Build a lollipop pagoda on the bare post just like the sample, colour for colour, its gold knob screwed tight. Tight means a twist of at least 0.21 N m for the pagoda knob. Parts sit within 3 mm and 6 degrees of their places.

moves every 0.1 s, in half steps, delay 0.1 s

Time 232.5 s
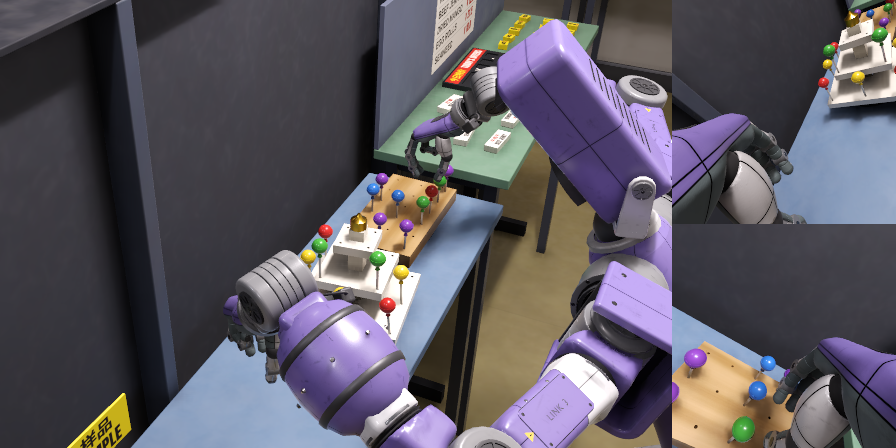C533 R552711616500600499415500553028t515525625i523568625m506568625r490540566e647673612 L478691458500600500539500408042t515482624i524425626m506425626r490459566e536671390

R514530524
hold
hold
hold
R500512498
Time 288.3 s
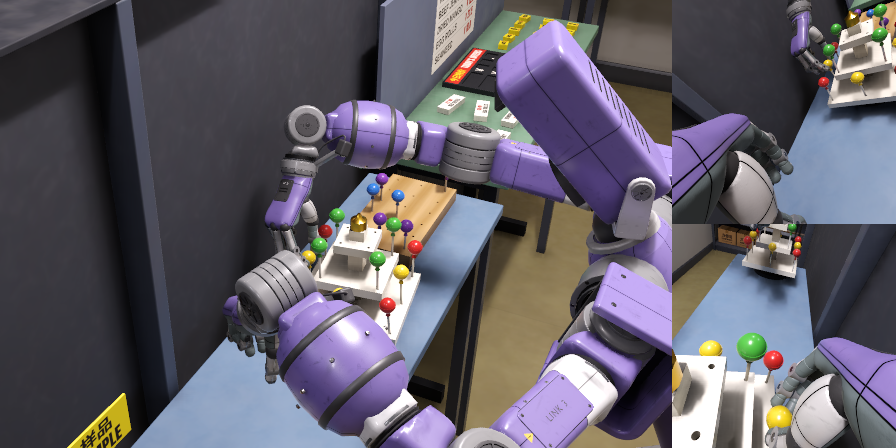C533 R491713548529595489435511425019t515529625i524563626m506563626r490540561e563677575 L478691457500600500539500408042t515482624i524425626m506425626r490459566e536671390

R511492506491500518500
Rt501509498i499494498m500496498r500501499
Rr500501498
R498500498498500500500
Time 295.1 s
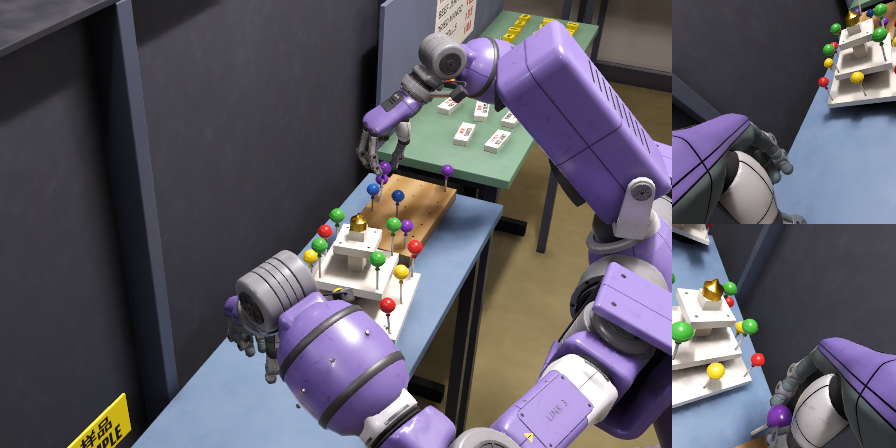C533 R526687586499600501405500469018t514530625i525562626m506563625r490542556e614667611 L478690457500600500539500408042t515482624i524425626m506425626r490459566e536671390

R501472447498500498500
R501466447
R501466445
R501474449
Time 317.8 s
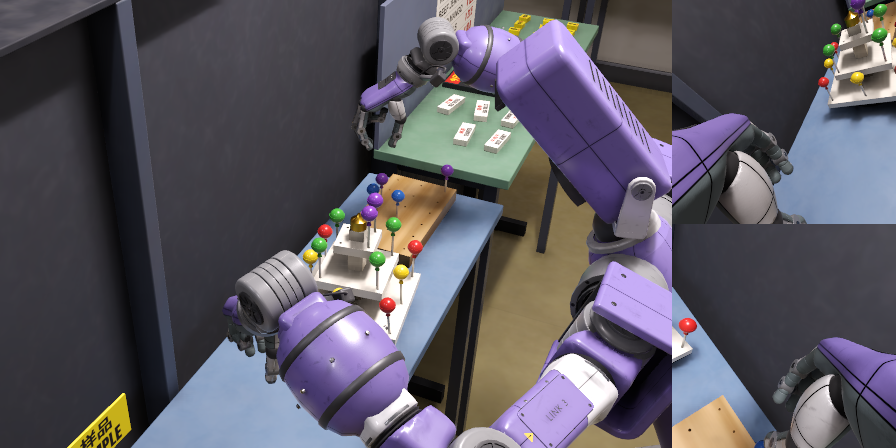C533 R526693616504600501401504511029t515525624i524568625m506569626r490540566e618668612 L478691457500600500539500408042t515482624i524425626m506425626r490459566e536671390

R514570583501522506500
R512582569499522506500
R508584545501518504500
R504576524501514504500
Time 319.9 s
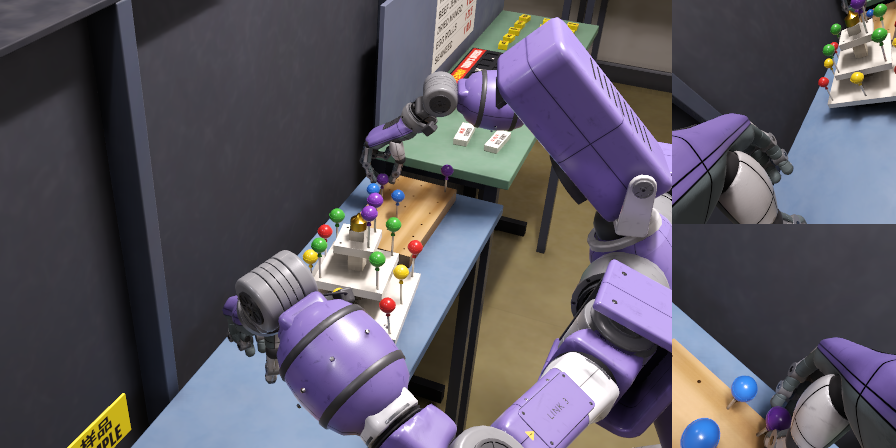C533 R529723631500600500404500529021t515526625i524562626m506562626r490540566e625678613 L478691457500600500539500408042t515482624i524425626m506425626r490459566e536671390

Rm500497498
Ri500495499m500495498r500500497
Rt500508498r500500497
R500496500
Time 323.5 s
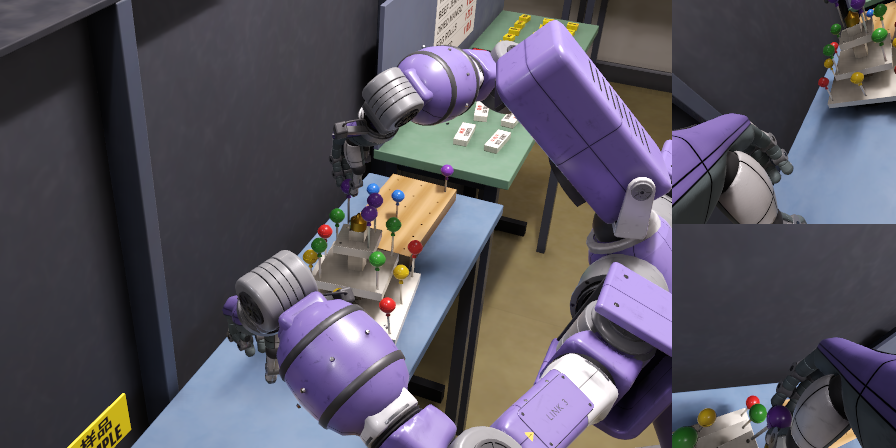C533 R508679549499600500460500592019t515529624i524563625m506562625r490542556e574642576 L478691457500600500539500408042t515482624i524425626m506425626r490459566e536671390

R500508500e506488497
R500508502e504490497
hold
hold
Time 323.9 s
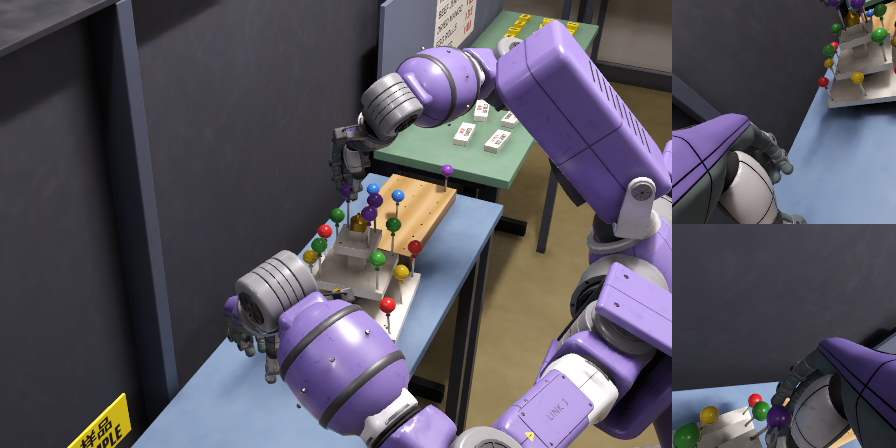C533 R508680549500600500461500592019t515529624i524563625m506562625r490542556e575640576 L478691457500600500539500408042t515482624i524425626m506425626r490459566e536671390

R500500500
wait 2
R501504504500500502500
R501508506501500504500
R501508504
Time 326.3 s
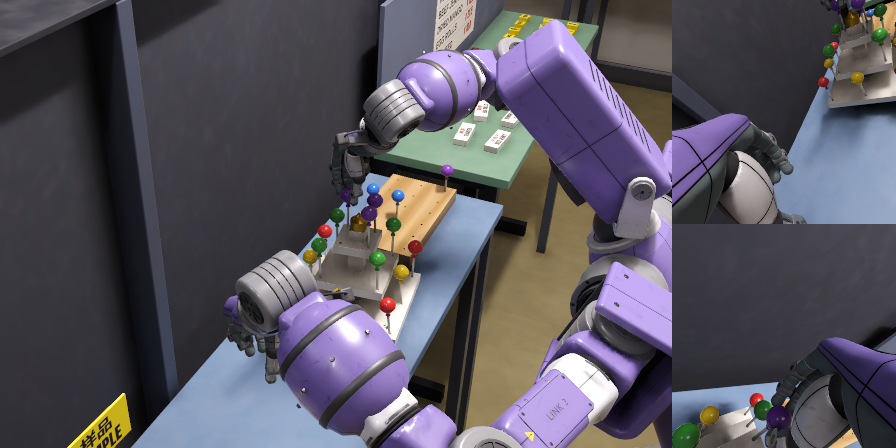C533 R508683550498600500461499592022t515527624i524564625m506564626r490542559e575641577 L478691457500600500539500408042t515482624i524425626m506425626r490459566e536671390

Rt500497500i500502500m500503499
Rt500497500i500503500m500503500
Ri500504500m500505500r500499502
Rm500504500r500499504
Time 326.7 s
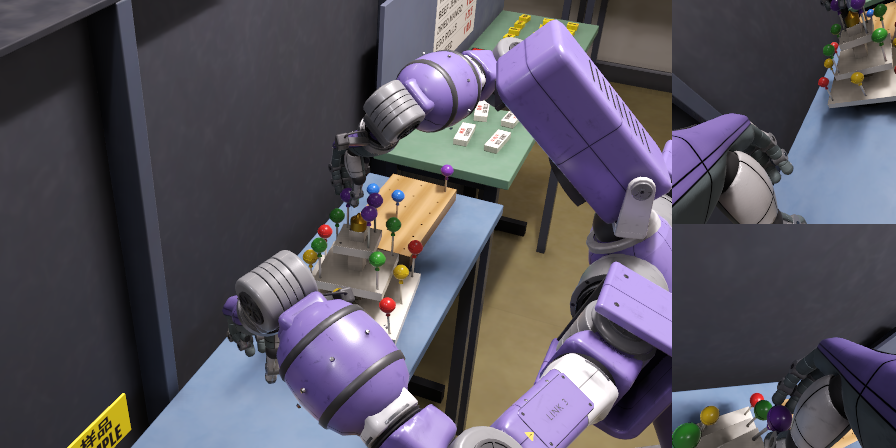C533 R508683550498600500461499592028t515524624i524567625m506567626r490542560e575641577 L478691457500600500539500408042t515482624i524425626m506425626r490459566e536671390

Rr500499505
Ri500501500r500499504
hold
hold
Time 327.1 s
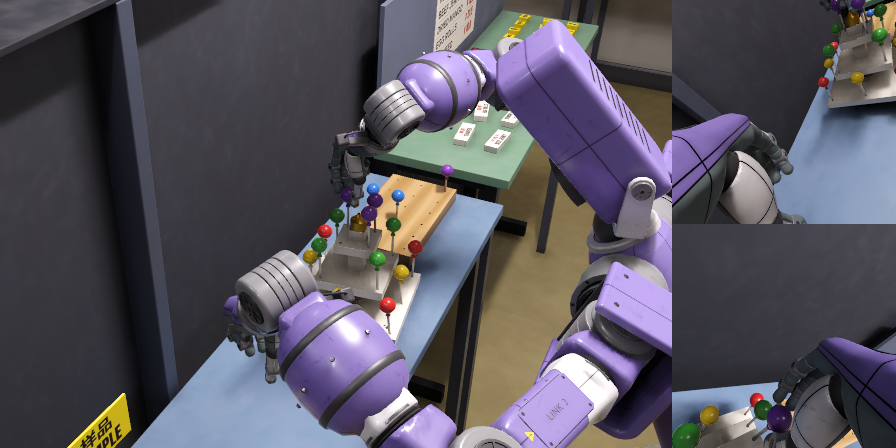C533 R508683550498600500461499592031t515524624i524569625m506570626r490540565e575641577 L478691457500600500539500408042t515482624i524425626m506425626r490459566e536671390

R500492500r500500501
R500484500
R500466498
R495456495
R474472478500498498500
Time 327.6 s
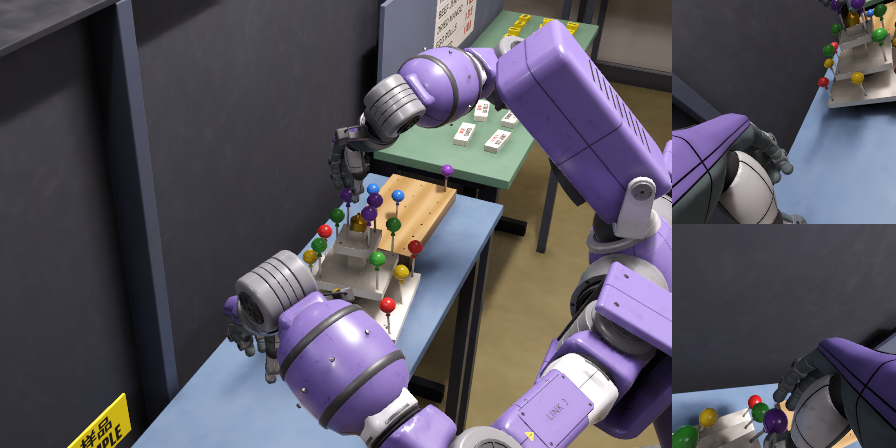C533 R508678550498600500461499592031t515524624i524569625m506570626r490540566e576639576 L478691458500600500539500408042t515482624i524425626m506425626r490459566e536671390

R454502457497494496500
R446530442495492495500
R449544440493490497500e459522448
R466562457493492497500e471528472
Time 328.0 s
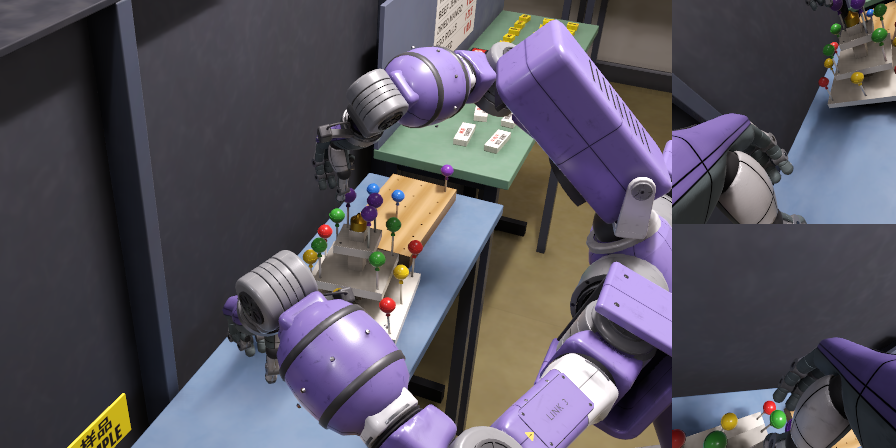C533 R499679541501600497457503590031t515524624i524569625m506570626r490540566e567642565 L478691457500600500539500408042t515482624i524425626m506425626r490459566e536671390

R484568478495492497500e483530497
R495548495
R498520498498498500500
hold
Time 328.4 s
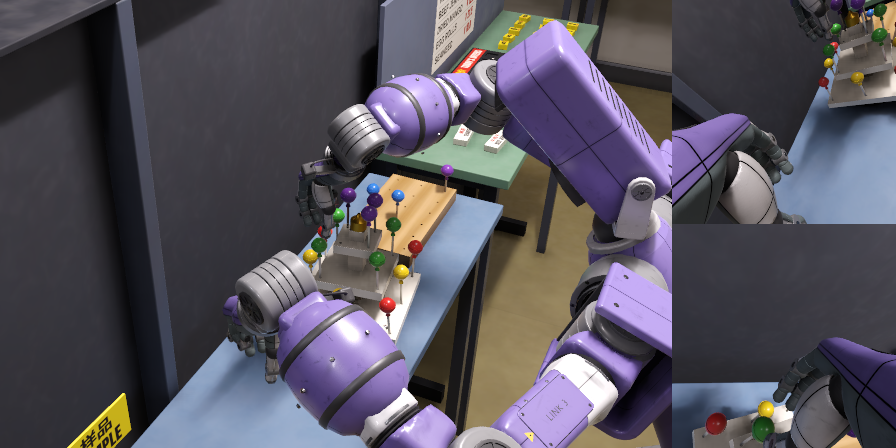C533 R496690536503600495453506588031t515524624i524569625m506570626r490540566e565646565 L478691458500600500539500408042t515482624i524425626m506425626r490459566e536671390

hold
R500508500
R502520498
R502528498
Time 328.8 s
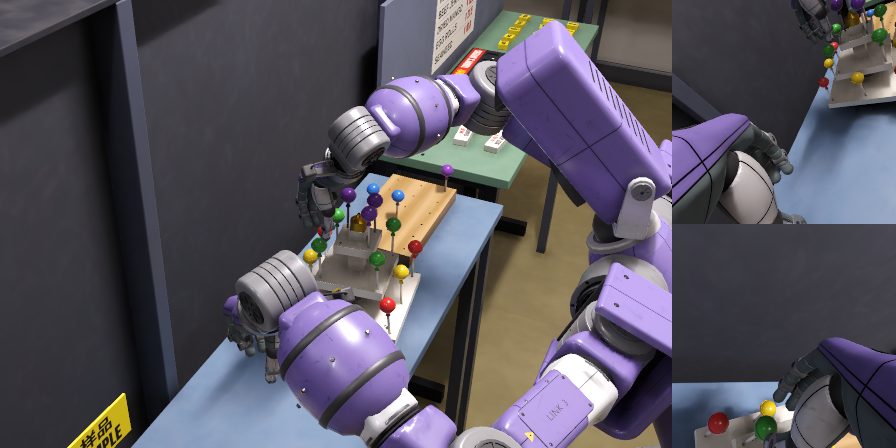C533 R496692536503600494453506588031t515524624i524569625m506570626r490540566e565647565 L478691457500600500539500408042t515482624i524425626m506425626r490459566e536671390

R502530498
R500524498
R500516498
R500508500
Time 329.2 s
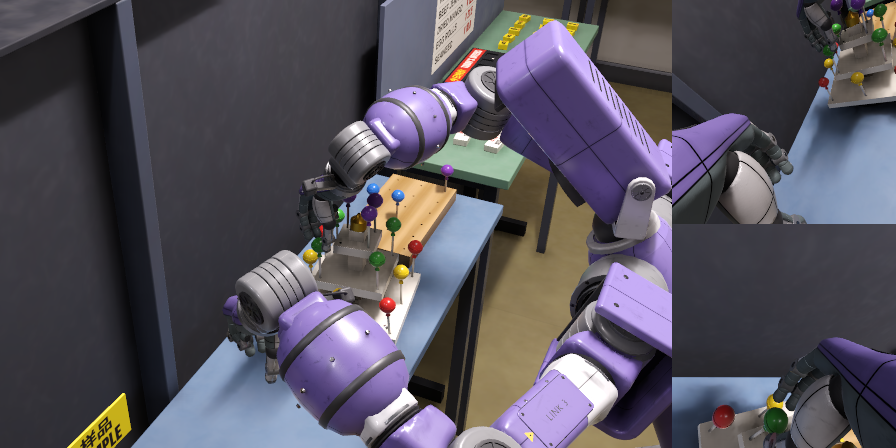C533 R496697536503600494453506588031t515524624i524569625m506570626r490540566e564650566 L478691457500600500539500408042t515482624i524425626m506425626r490459566e536671390

R500504500t500503500i500498500m500496499
R500502500t500505500i500496500m500494499
R500502500m500495500
R500502500t500504500i500496500m500496500
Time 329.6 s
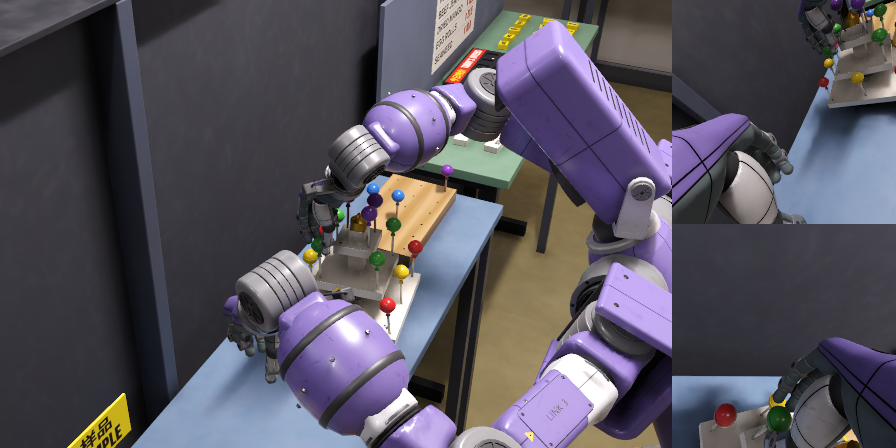C533 R496698535503600494453506588024t515527624i524567625m506566625r490540566e564650566 L478691457500600500539500408042t515482624i524425626m506425626r490459566e536671390

Rt500504500i500496500m500496500
Rt500499500i500496500m500500499
Ri500495500m500501500
Rt500505499i499500500m500498500
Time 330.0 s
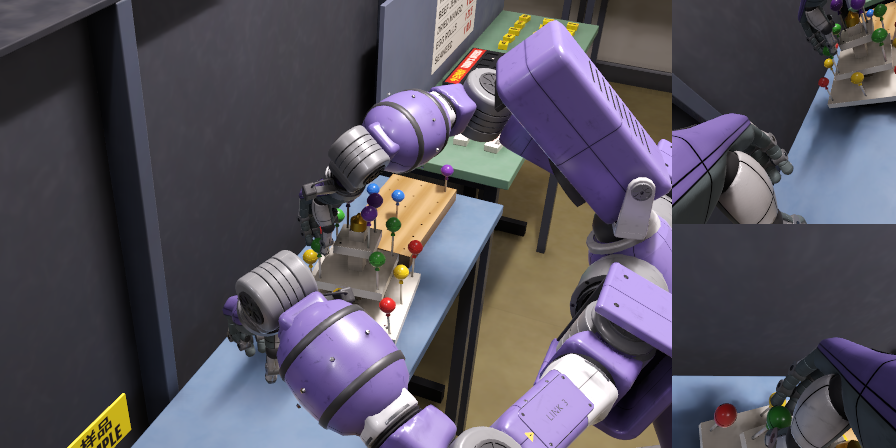C533 R496698535503600494453506588022t515527625i524562625m506564625r490540566e564650566 L478691457500600500539500408042t515482624i524425626m506425626r490459566e536671390

Rt501511497i499499499m500495499r500500497
Rt501508498i499501499m500497499
Ri500498499m500497499r500500497
R502500500500500502500i500497499m500496498r500500497
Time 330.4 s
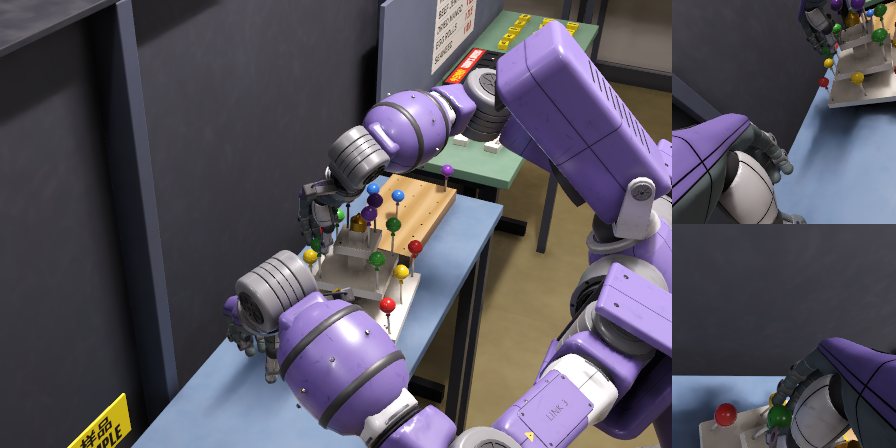C533 R496698535503600494453506588020t515530624i524564625m506564625r490540563e564650566 L478691457500600500539500408042t515482624i524425626m506425626r490459566e536671390

R503496495509500505500r500500497
R503492491517500507500t500506499r500500497
R501494492513500506500r500501498
Rt500507499r500501498
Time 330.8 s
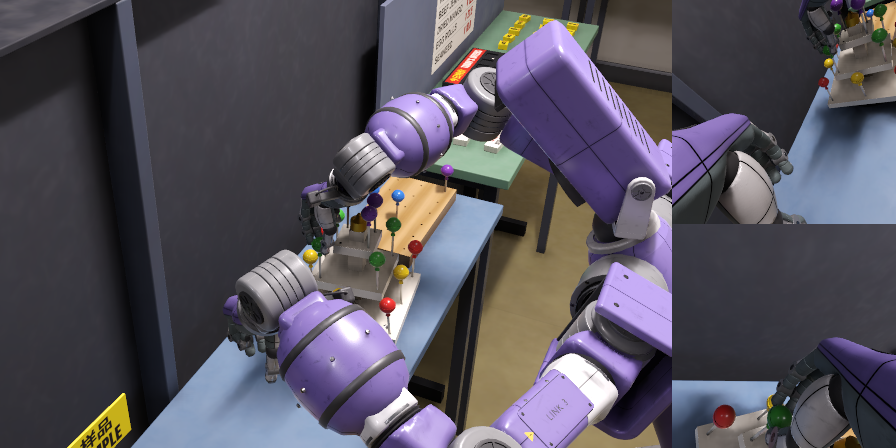C533 R496697534499600502453497588020t515529624i524564625m506564625r490540560e563649564 L478691457500600500539500408042t515482624i524425626m506425626r490459566e536671390

hold
Rr500501498
Rt500507498i499497499m500496499
Rr500501499
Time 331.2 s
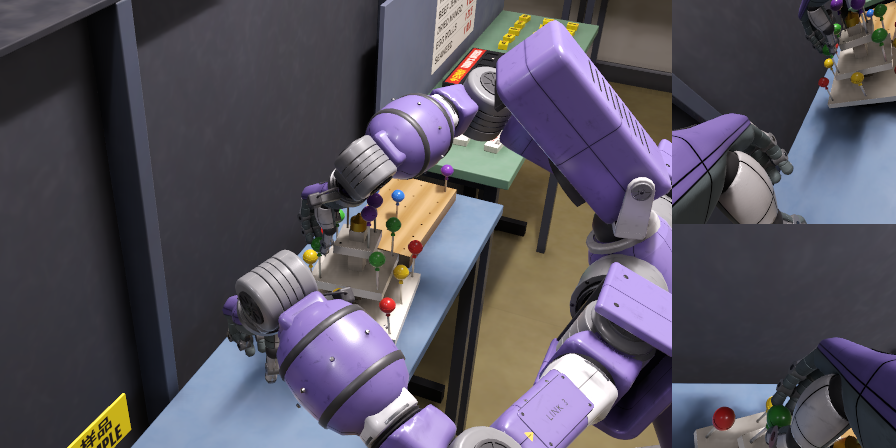C533 R496697535499600502453497588019t515530624i524564625m506564625r490542557e563649564 L478691457500600500539500408042t515482624i524425626m506425626r490459566e536671390

R502504500t500505499i499497500
R502506500
Rt500504499i500498500m500497499r500500501
R500502500
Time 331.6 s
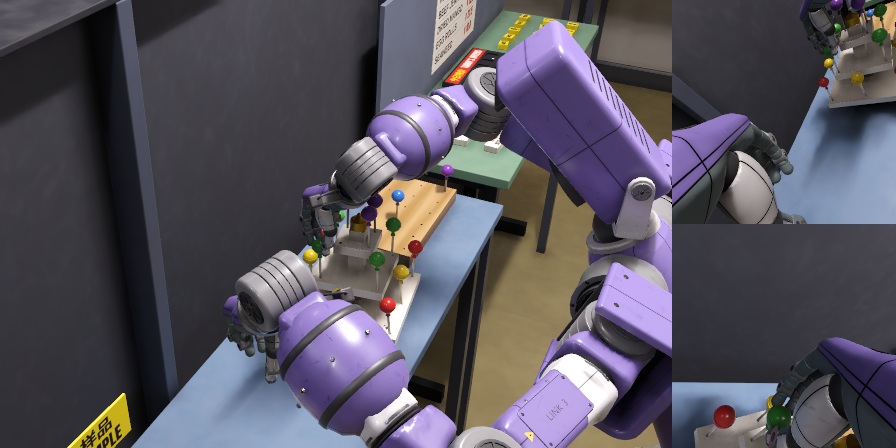C533 R497698535499600502453497588019t515529624i524563625m506563625r490542558e563649564 L478691457500600500539500408042t515482624i524425626m506425626r490459566e536671390

Rr500499502
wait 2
Rt500502500i500499500m500499500
Rt500500501i499500500m500499500r500501499
Rt500499500i500501500m500501500
Rt500499500i500502500m500502500
Rt500498499i500503500m500503500
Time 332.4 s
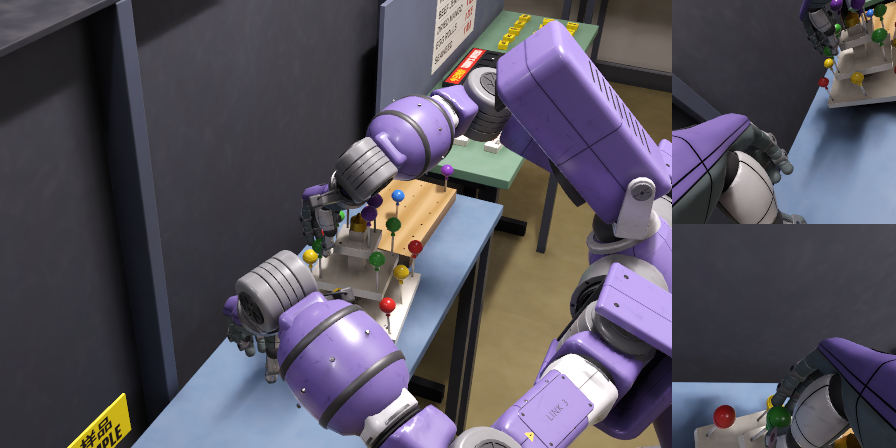C533 R497698535499600502453497588022t515528625i524564625m506564625r490542558e563649564 L478691457500600500539500408042t515482624i524425626m506425626r490459566e536671390

Rt500497500i500503500m500503500
Rt500496500i500504500m500505500r500499503
Rr500499505
Rr500498506
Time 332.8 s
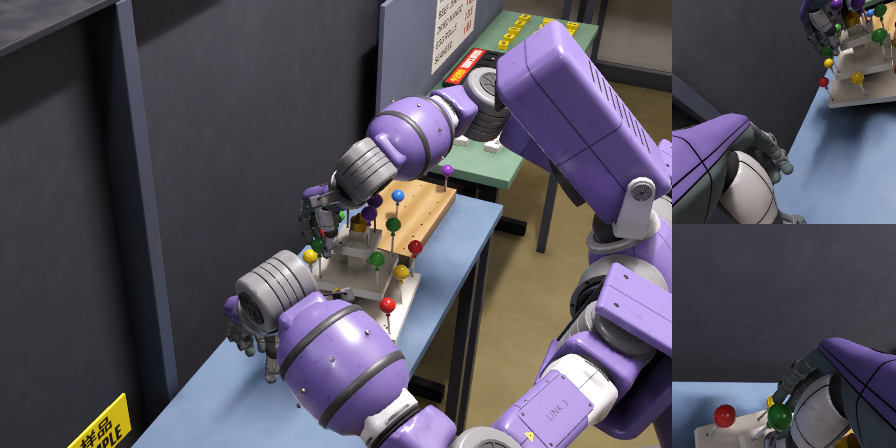C533 R497698535499600502453497588030t515524625i524569625m507569625r490541561e563649564 L478691457500600500539500408042t515482624i524425626m506425626r490459566e536671390

Ri500501500
Rr500499503
hold
hold
R497500507491500495500
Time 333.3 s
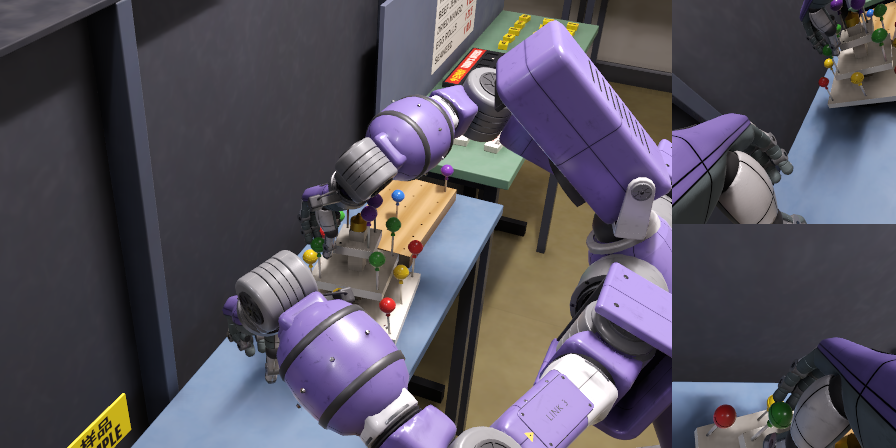C533 R497698535499600502453497588032t515523625i524569625m507570625r490540566e563649564 L478691457500600500539500408042t515482624i524425626m506425626r490459566e536671390

R494500513485500492500
R496500511487500494500
R499500504t500504500i500497500m500497500
Rt500506500i500495500m500495500
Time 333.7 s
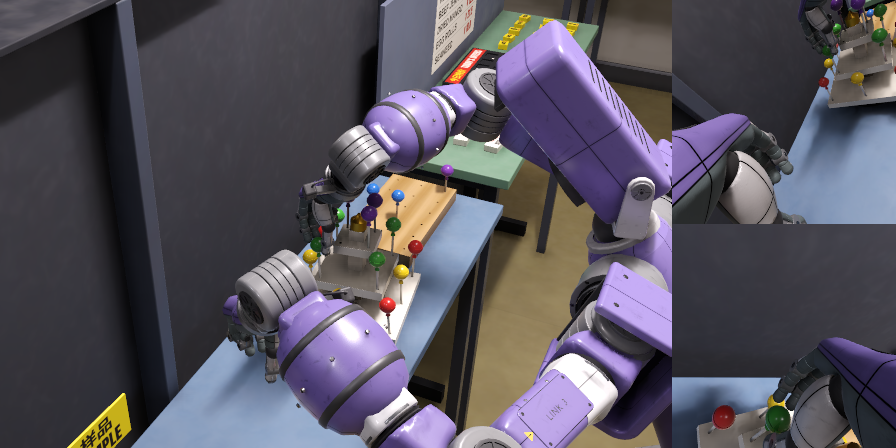C533 R496698536502600494453506588031t515524625i524569625m507570625r490540566e564650566 L478691458500600500539500408042t515482624i524425626m506425626r490459566e536671390

R500502500t500506500i500495500m500495500
Rt500506500i500495500m500495500
R500502500t500503500i500495500m500495500
Rt500500499i500499500m500495500
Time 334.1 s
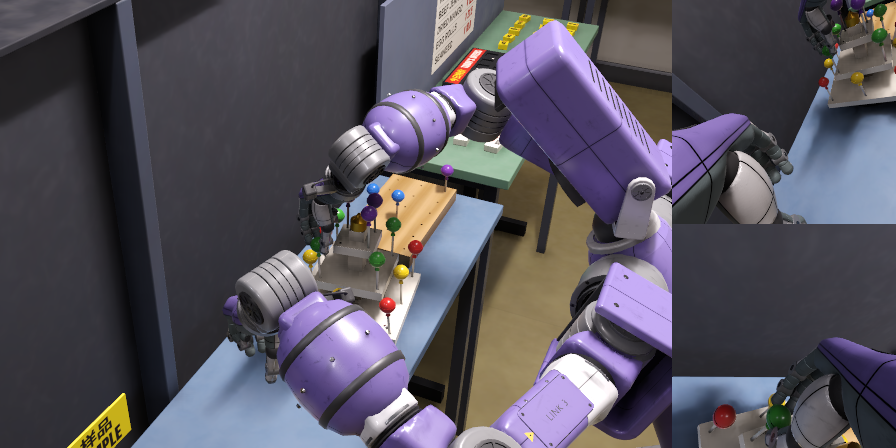C533 R496698536502600495453506588020t515529625i524564626m507564626r490540566e564650566 L478691457500600500539500408042t515482624i524425626m506425626r490459566e536671390

Rt500505498i499498499m500499499
Rt501511497i499497498m500498498r500501498
Ri499496499r500500497
Rt501508498i499496499
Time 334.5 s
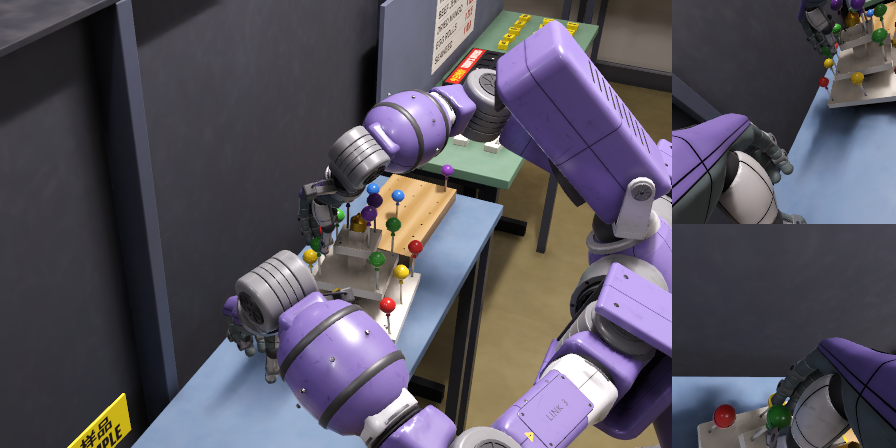C533 R496698536502600495453506588019t515530624i524564625m507564625r490541564e564650566 L478691457500600500539500408042t515482624i524425626m506425626r490459566e536671390

Rr500500497
Rr500500497
R503496493509500507500
R506492487518500511500t501508498r500500497
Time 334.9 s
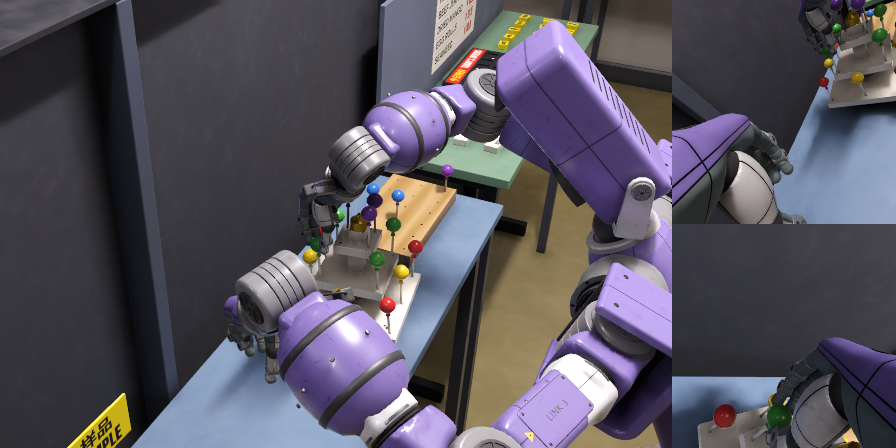C533 R496698536501600497453503588019t515530624i524564625m507564625r490540561e564650566 L478691458500600500539500408042t515482624i524425626m506425626r490459566e536671390

R506492489515500508500r500501498e499482482
R503496495507502503500m499496499r500501498
hold
Rt501509498i500495499r500501499
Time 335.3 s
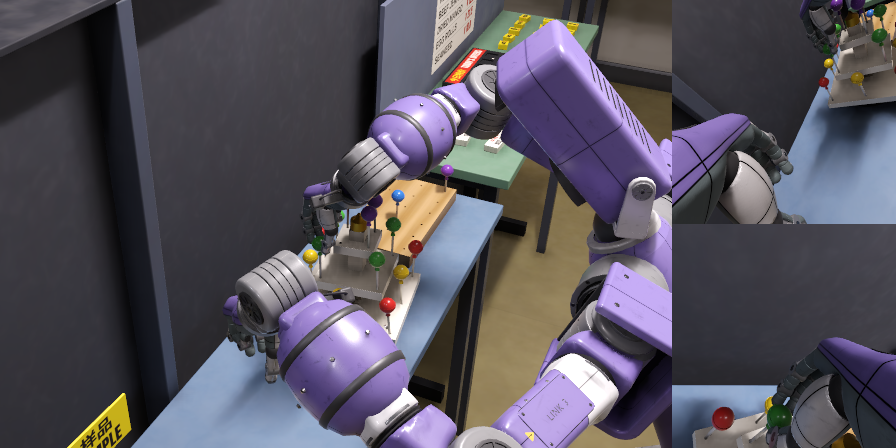C533 R497697535497600504453495588019t515530624i524564625m506564625r490541558e564648564 L478691457500600500539500408042t515482624i524425626m506425626r490459566e536671390

Rr500501499
Rr500501499
Rt500509498r500501499
Ri499494498
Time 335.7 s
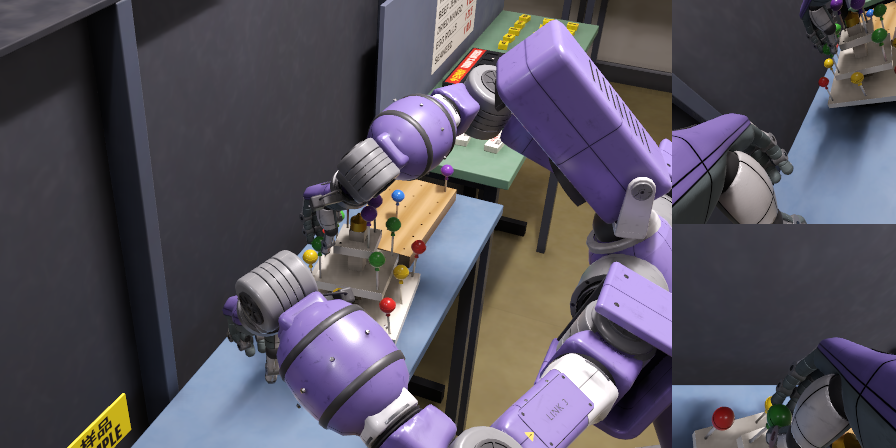C533 R497697535497600504453495588019t515530624i524564626m506564625r490542557e564648564 L478691457500600500539500408042t515482624i524425626m506425626r490459566e536671390

Rr500501499
Rt501509498
hold
R500504500
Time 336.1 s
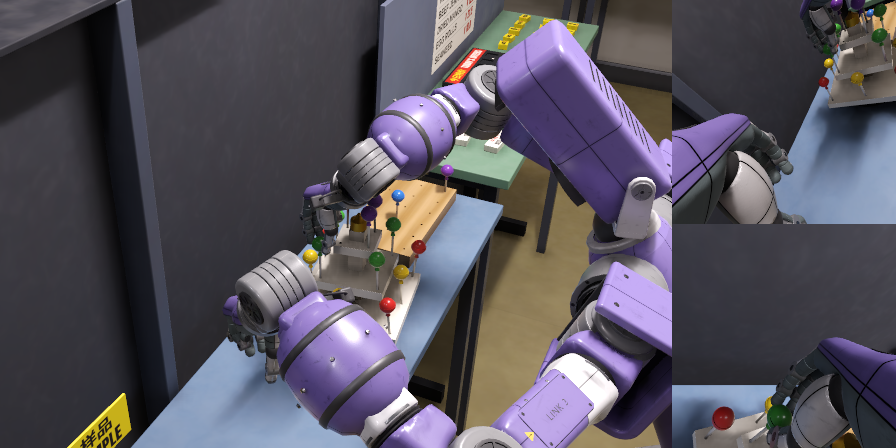C533 R497697535497600504453495588019t514530624i524563625m506564625r490543556e564648564 L478691457500600500539500408042t515482624i524425626m506425626r490459566e536671390

R500508500t501507499i499496499r500499500
R500510500t501506499m500497499r500499501
Rr500499502
R500502500i499497499m501498499
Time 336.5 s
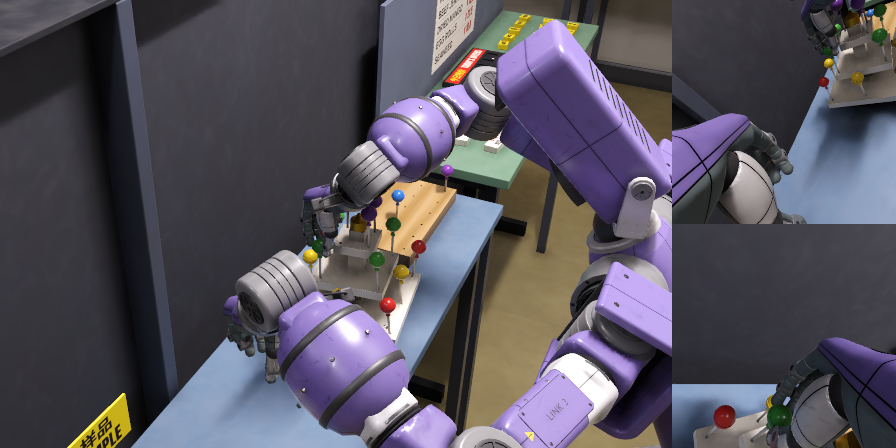C533 R497698535497600504453495588019t514530625i524563625m506563625r490542557e563648564 L478691457500600500539500408042t515482624i524425626m506425626r490459566e536671390

Rr500499502
Rt501506498
hold
Rt501505499r500500501
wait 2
Rt500503500i500499500m500499500
Rt500500499i500501500m500501500r500500499
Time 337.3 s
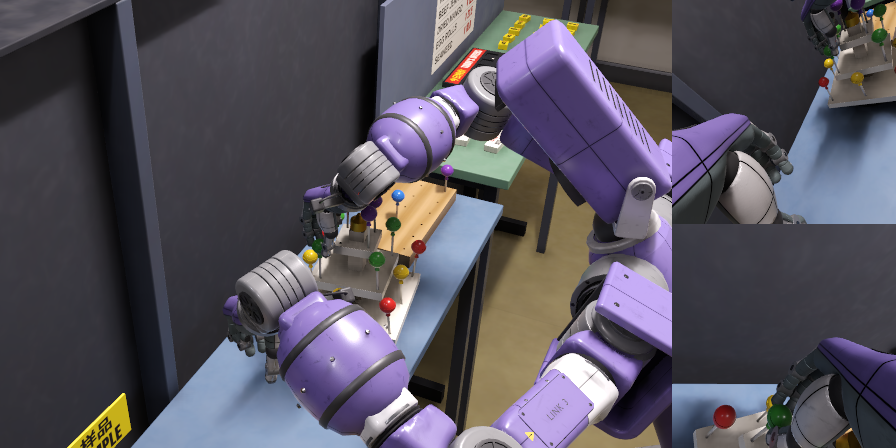C533 R497698535497600504453495588021t515529625i524565625m507564625r490542559e564648564 L478691457500600500539500408042t515482624i524425626m506425626r490459566e536671390

Rt500499500
Rt500498500i500502500m500502500
Rt500498500i500502500m500502500
Rt500497500i500504500m500504500
Rt500496500m500504500r500499503
Rr500499505
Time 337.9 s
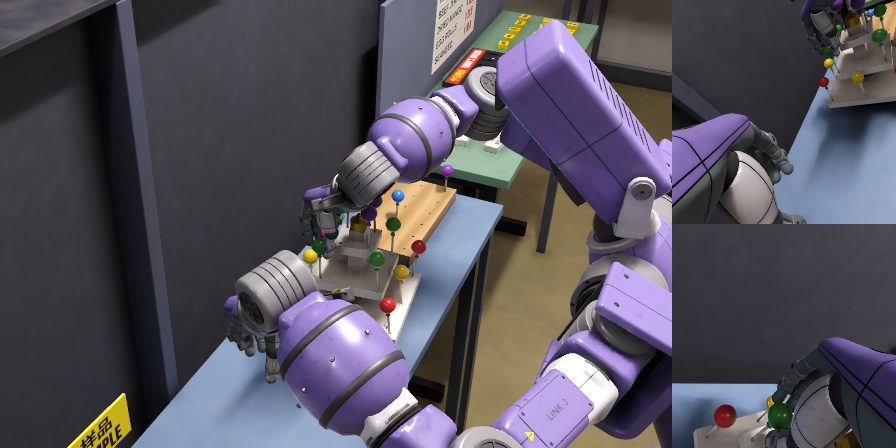C533 R497698534497600504453495588028t514526625i524568625m507568625r490541559e563649564 L478691457500600500539500408042t515482624i524425626m506425626r490459566e536671390

Rt501498500r500499505
Rr500500504
hold
Rr500500502
hold
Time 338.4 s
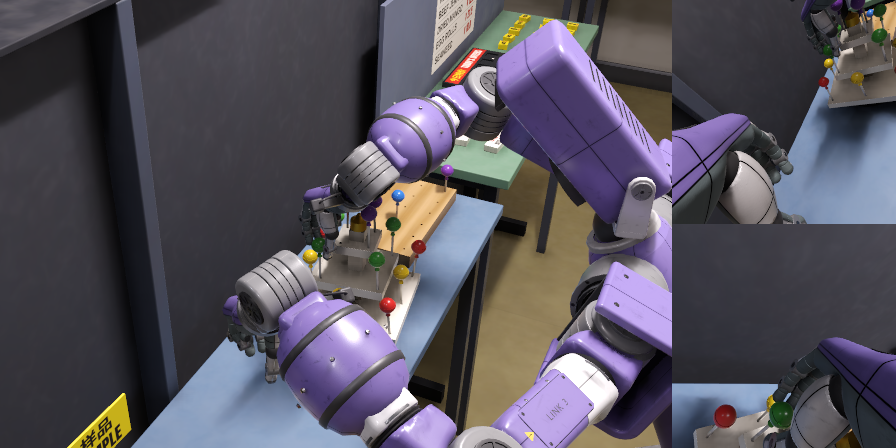C533 R497698535497600504453495588031t515524625i524569625m507570625r490540566e563649564 L478691457500600500539500408042t515482624i524425626m506425626r490459566e536671390

hold
R500500498i500501500
R501498496
hold
R504498497
R502498498
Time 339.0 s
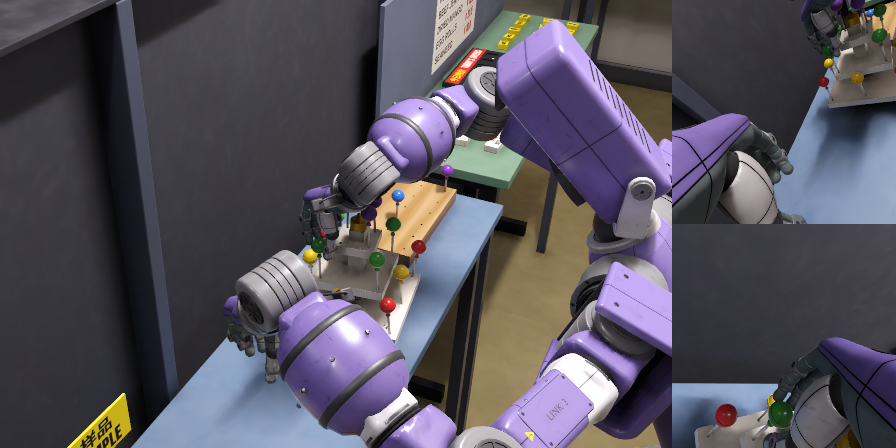C533 R497698534497600504453495588031t515524625i524570625m507570625r490540566e563648564 L478691457500600500539500408042t515482624i524425626m506425626r490459566e536671390

hold
hold
hold
R502502498
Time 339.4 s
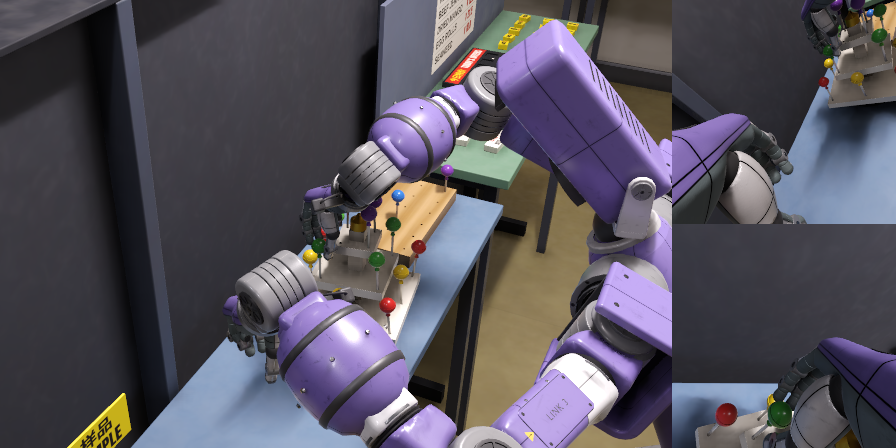C533 R497698534497600504453495588031t515524625i524570625m507570625r490540566e563648563 L478691457500600500539500408042t515482624i524425626m506425626r490459566e536671390

R503500495
R505500495
R503500495
hold
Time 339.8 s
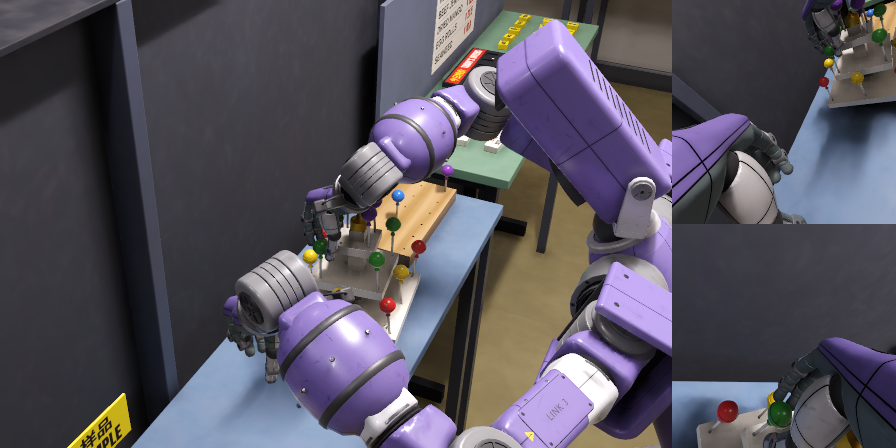C533 R498698533497600504453495588031t515524625i524570625m507570625r490540566e563648563 L478691457500600500539500408042t515482624i524425626m506425626r490459566e536671390

hold
hold
R498500502
R497498505
R497490507
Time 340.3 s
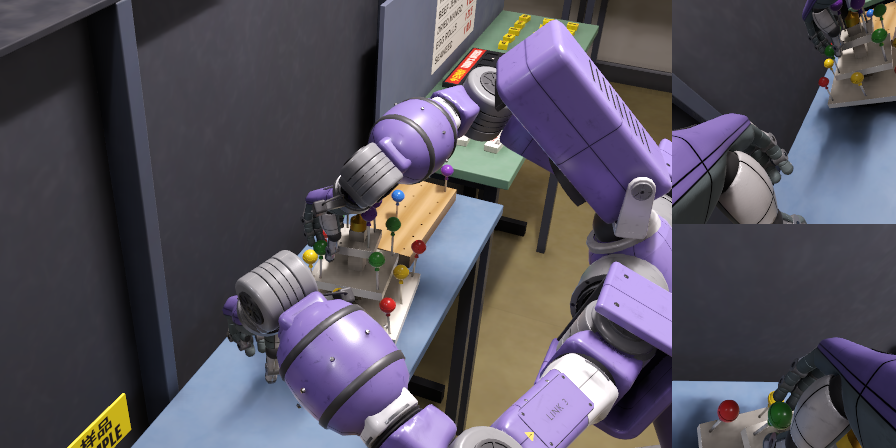C533 R498698533497600504453495588031t515524625i524570625m507570625r490540566e563648563 L478691457500600500539500408042t515482624i524425626m506425626r490459566e536671390

R499482504
hold
R500494500
hold
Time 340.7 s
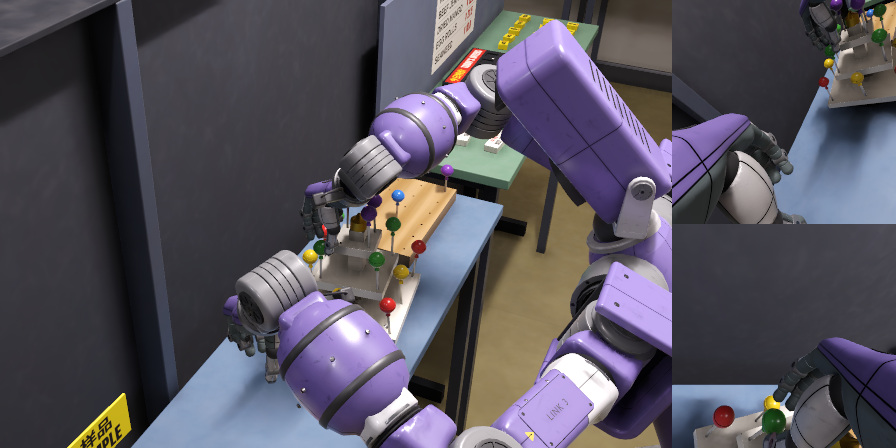C533 R497695534497600504453495588031t515524625i524570625m507570625r490540566e564647563 L478691457500600500539500408042t515482624i524425626m506425626r490459566e536671390

hold
R500492500t500499500i500501500m500501500
R500484500500498500500
R494472501500496498500
R484468503501490494500
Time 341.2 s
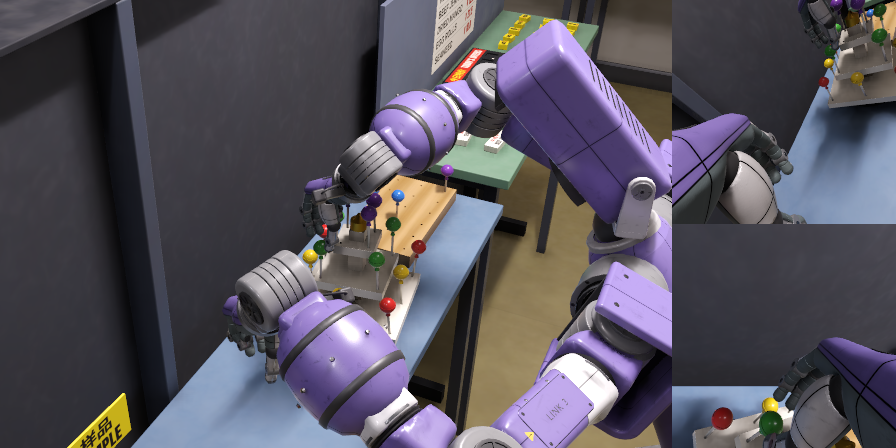C533 R497692534498600504452496588033t515523625i524571625m507571625r490540566e564646563 L478691457500600500539500408042t515482624i524425626m506425626r490459566e536671390

R468486505502482487500
R455508508501474484500
R447520511503468479500
R449520511503466479500e477534473
